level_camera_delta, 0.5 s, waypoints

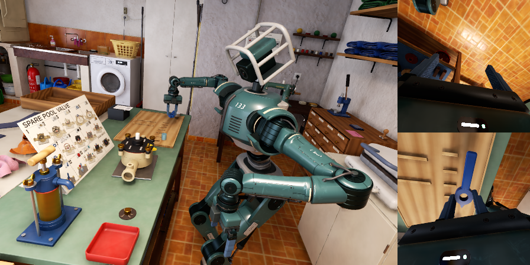R -116 506 1490, -1 100 0, 96 0 27, 38. L 141 584 573, 0 100 0, 27 0 -96, 110. Base. Camera 1437, 5 38 92, 99 -12 0

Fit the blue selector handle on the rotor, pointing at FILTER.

R461415359500444500491 L500500500 B500500500
